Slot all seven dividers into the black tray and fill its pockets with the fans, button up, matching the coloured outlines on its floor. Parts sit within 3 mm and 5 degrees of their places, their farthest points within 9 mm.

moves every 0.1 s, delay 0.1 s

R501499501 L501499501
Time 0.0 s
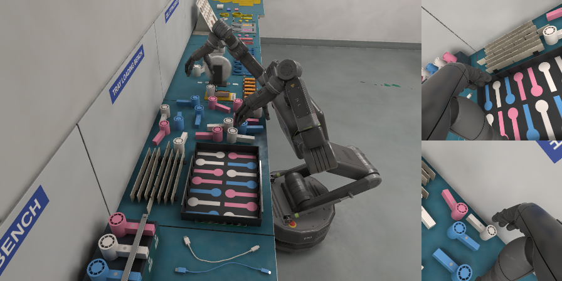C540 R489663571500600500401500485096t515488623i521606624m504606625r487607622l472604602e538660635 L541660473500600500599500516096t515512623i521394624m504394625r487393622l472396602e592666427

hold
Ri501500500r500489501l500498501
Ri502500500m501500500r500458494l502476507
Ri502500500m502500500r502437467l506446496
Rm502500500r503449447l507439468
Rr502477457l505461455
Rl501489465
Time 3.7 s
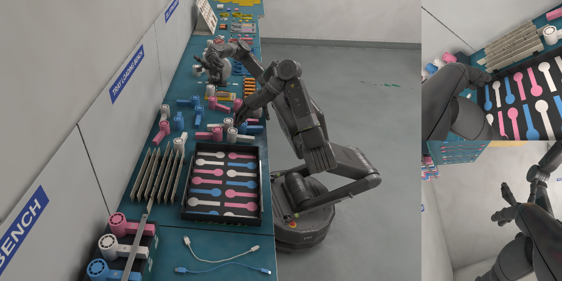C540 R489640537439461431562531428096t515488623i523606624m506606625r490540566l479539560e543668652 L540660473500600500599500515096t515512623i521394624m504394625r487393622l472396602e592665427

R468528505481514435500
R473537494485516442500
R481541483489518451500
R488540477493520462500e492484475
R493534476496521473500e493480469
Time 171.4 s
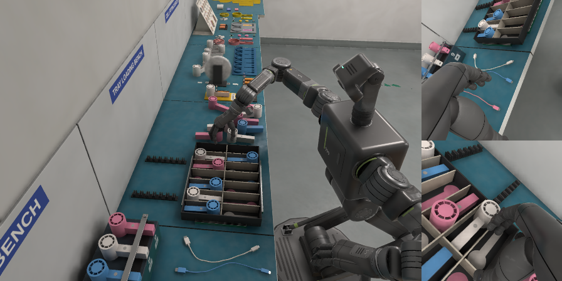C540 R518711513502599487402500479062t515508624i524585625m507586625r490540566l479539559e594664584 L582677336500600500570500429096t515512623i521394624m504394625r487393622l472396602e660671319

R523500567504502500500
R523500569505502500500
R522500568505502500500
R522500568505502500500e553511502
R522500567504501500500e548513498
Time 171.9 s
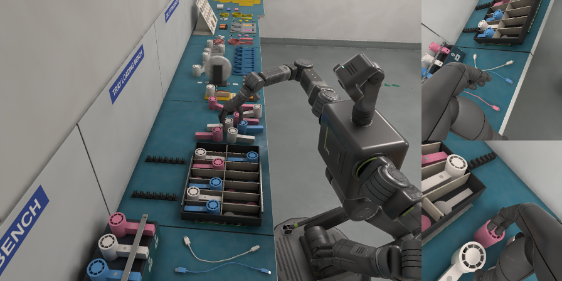C540 R529711544501600494402500482062t515508624i524585625m507586625r490540566l479539559e623669589 L583676337500600500570500429096t515512623i521394624m504394625r487393622l472396602e660671319

R521503565504501501500e541511495
R518507557504501501500e533508495
R512513538503501500500
R505516518
R501513505
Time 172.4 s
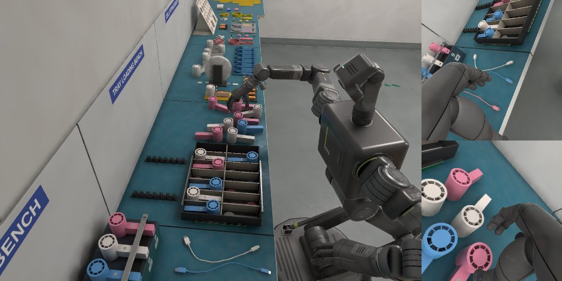C540 R538715572500600499401500484062t515508624i524585625m507586625r490540566l479539559e638673587 L583676337499600500570501429096t515512623i521394624m504394625r487393622l472396602e660671319

hold
hold
hold
hold
R499500499
R498500498
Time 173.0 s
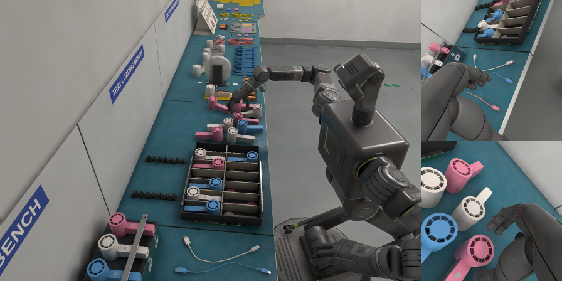C540 R538717572500600500401500484062t515508624i524585625m507586625r490540566l479539559e638673587 L583676337500600500570500429096t515512623i521394624m504394625r487393622l472396602e660671319

hold
hold
hold
R499508499t500505500i500495500m500495500
R499515499500501500500
R499517499t500505500i500495500m500495500
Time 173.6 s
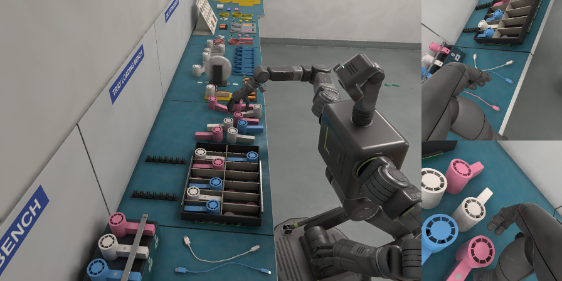C540 R538720572500600500401500484058t515510624i524583625m507583625r490540566l479539559e638673587 L583676337500600500570500429096t515512623i521394624m504394625r487393622l472396602e660671319

R498512500t500504500i500495500m500495500
R499507500t500504500i500495500m500495500
Rt500504500i500495500m500495500
Rt500504500i500495500m500496500
R499500500i499498500m500499500
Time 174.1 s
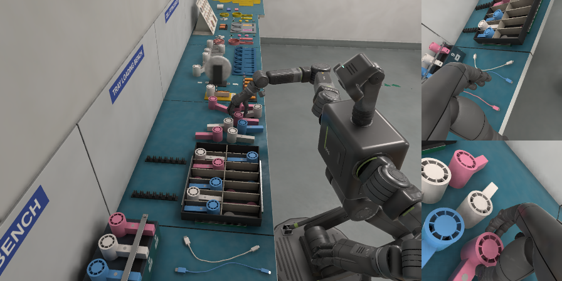C540 R538724572500600500401500485046t515515625i524575626m507576625r490540566l479539559e638672587 L583676337500600500570500429096t515512623i521394624m504394625r487393622l472396602e660671319

Rt501515498i499494499m500495499r500500498l500500498
R499499500t502525495i499490498m499491497r500500497
R499492500t502526494i499488498m499489497l501500497
R499481500t502527494i498485497m499486496r500500497
R499465499t502526494r500500497l501501498e498503500
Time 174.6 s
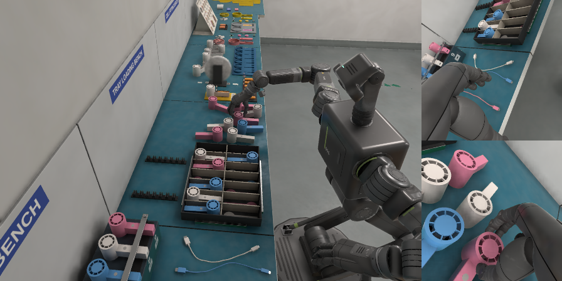C540 R538722572500600500401500485043t515518624i524575626m506576625r490540563l479539557e638672587 L583676337500600500570500429096t515512623i521394624m504394625r487393622l472396602e660671319

R498455495l500500498e495503501
R496456479i499486497r500501497l500500498e487499502
R493466461e480496504
R490482444499501499500r500501497l500501498e472493504
R488492435e465490504
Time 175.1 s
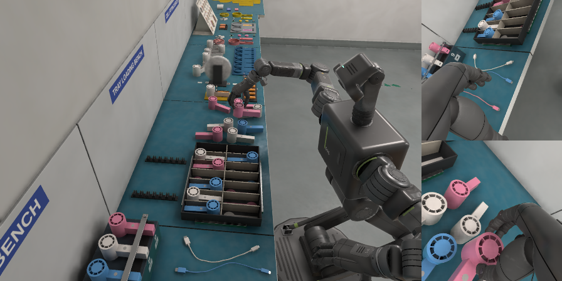C540 R536704561500600500401500485043t515517624i524574625m505575625r490541559l479540554e631672588 L583676337500600500570500429096t515512623i521394624m504394625r487393622l472396602e660671319

R488499430498501499500e458489503
R488500431498501500500r500501498l500501498
R488500430498502500500
R489500432498502500500
R490505435
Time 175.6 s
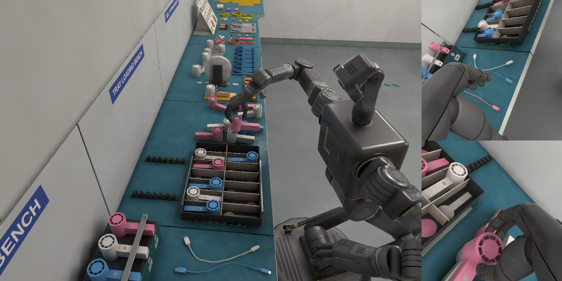C540 R531703526500600497401500488043t515517624i524574625m505575625r490542556l478541551e605666587 L582676337500600500570500429096t515512623i521394624m504394625r487393622l472396602e660671319

R491510444498501499500e444489484
R494516465
R497516486
R500512497
R501504501
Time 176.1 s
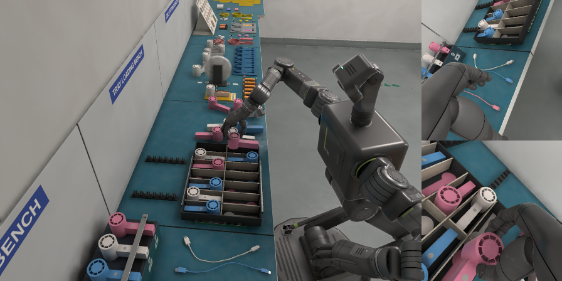C540 R528709507501600496401501489043t515517624i524574625m505575625r490542556l478541551e588664582 L582677336500600500570500429096t515512623i521394624m504394625r487393622l472396602e660671319

R500500501
hold
hold
R500502500501500500500
R500505500502501500500
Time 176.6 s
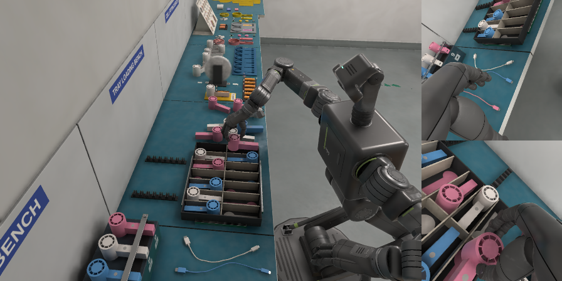C540 R528710506501600495401500489043t515517624i524574625m505575625r490542556l478541551e588664582 L582676336500600500570500429096t515512623i521394624m504394625r487393622l472396602e660671319

R500513500
R500519501
R500523501
R500521501
R499516500
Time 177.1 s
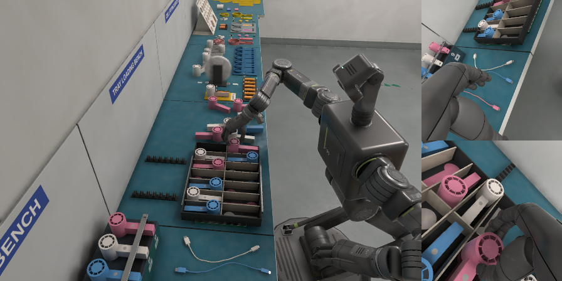C540 R528719507501600497401500490043t515517624i524574625m505575625r490542556l478541551e587666582 L582676336500600500570500429096t515512623i521394624m504394625r487393622l472396602e660671319

R499510501i498486497m501488497r500501500
R499504500
R500501501
hold
hold
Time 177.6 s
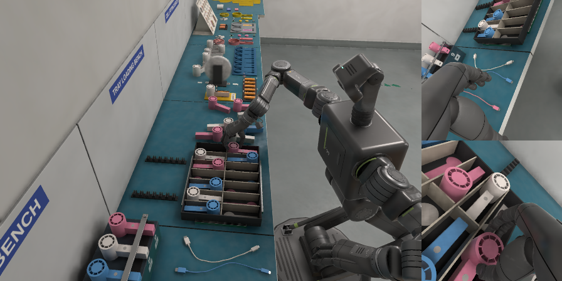C540 R528722507501600497401500490043t515517624i524574625m507575625r490543556l478541551e587667582 L582676336500600500570500429096t515512623i521394624m504394625r487393622l472396602e660671319

R500499500
hold
hold
hold
R500499501
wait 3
R500501500501500501500t501514498i499493499m500494499
R500502500t499500500i500499500m500499500
Rt500499500i500501500m500501500
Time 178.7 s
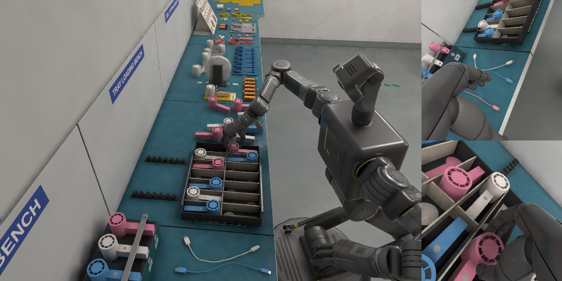C540 R528723507500600498401500490044t515517625i524575626m507575625r490543556l478541551e587667582 L582676336500600500570500429096t515512623i521394624m504394625r487393622l472396602e660671319

R500499501t500499500i500502500m500502500
Rt500499500i500502500m500502500
R500495501t500498500i500503500m500503500
R500483502t500493500i500508500m500508500r500499504l500499503
R502471507500499500500i500508500
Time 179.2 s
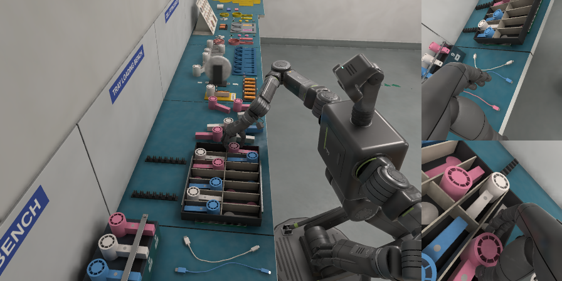C540 R528720507500600498401500490053t514512625i524580626m507580625r490543557l478541551e588667582 L582676336500600500570500429096t515512623i521394624m504394625r487393622l472396602e660671319

R507472524500496500500r500498507l501498506
R513479542501492500500i499502500l501499504
R517490555501490500500t501500500r500501503
R518496560500488500500r500500502l500500502
R518500563500488500500r500500502
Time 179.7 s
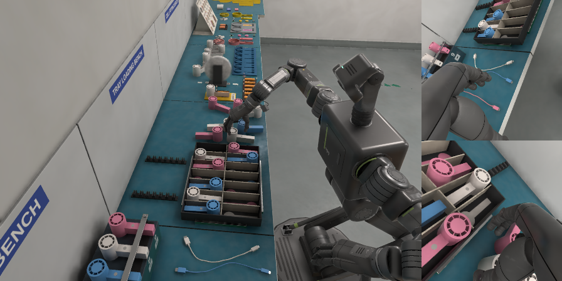C540 R535711531500600499403499474063t515508625i523585626m507585625r490541564l478539558e614668589 L583676337500600500570500429096t515512623i521394624m504394625r487393622l472396602e660671319

R518501562501488500500r500499502l500500502e561511499
R516505556501489500500
R513509547501490500500
R508514530501493499500
R503515514
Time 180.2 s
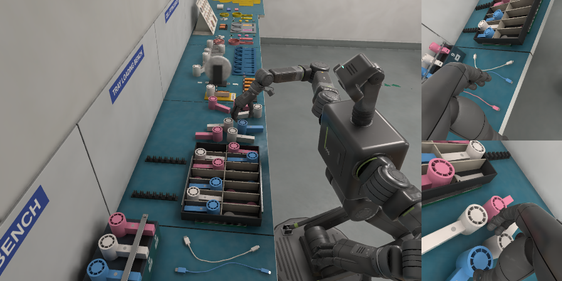C540 R542715553500600499408499461062t515508625i523585626m507585625r490541566l478539559e637671588 L583676337500600500570500429096t515512623i521394624m504394625r487393622l472396602e660671319

R500511503
hold
hold
hold
R499507500t500502500i500498500m500497500
R499515500t500504500i500496500m500495500
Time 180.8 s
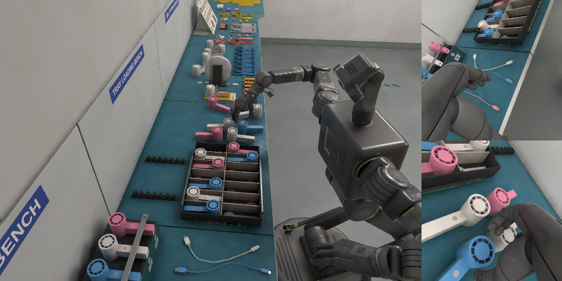C540 R542718554500600500408500460062t515508625i523585626m507585625r490541566l478539559e638671587 L583676337500600500570500429096t515512623i521394624m504394625r487393622l472396602e660671319

R499517500t500504500m500495500
R499513500t500504500i500496500m500495500
R499507500t500504500i500496500m500495500e500503500
Rt500504500i500495500m500495500
Rt500504500i500495500m500495500
